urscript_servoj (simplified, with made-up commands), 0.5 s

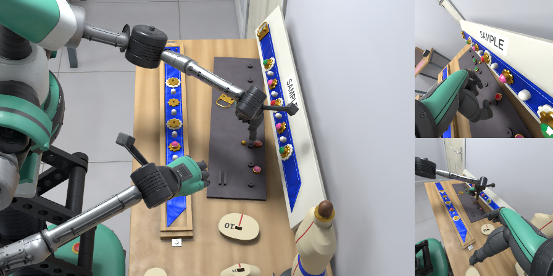R joints 74 97 -53 123 128 -61 -6, 391 -242 277, -21 37 -91, 80 60 6, 96, tips 15 -12 123, 21 106 124, 4 106 125, -13 107 122, -28 104 102. L joints 77 8 -70 56 31 -111 118, 617 123 62, -1 0 -100, -17 -99 0, 18, tips 17 -24 107, 17 -70 108, 6 -43 74, -10 -40 66, -21 -39 60. Torso joints 207. Base. Camera 394 -1116 1305, 6 70 -71, 100 -6 2
right: servoj([1.2968, 1.6875, -0.9279, 2.1546, 2.2300, -1.0633, -0.1118])
right: rq_move(0)
right: set_thumb([0.015, -0.012, 0.123])
right: set_index([0.021, 0.106, 0.124])
right: set_middle([0.004, 0.106, 0.125])
right: set_ring([-0.013, 0.107, 0.122])
right: set_little([-0.028, 0.104, 0.102])
left: servoj([1.3453, 0.1373, -1.2202, 0.9827, 0.5356, -1.9323, 2.0667])
left: rq_move(207)
left: set_thumb([0.017, -0.024, 0.107])
left: set_index([0.017, -0.070, 0.108])
left: set_middle([0.006, -0.043, 0.074])
left: set_ring([-0.010, -0.040, 0.066])
left: set_little([-0.021, -0.039, 0.060])
set_torso([0.207])
set_base([0.000, 0.000, 0.0000])

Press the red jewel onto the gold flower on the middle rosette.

right: servoj([1.2963, 1.6879, -0.9291, 2.1532, 2.2324, -1.0628, -0.1142])
left: servoj([1.3577, 0.0451, -1.2234, 0.8001, 0.5152, -1.8604, 2.0648])
left: set_thumb([0.017, -0.023, 0.106])
left: set_ring([-0.010, -0.040, 0.065])
left: set_little([-0.021, -0.039, 0.059])
set_base([0.000, 0.000, -0.0002])
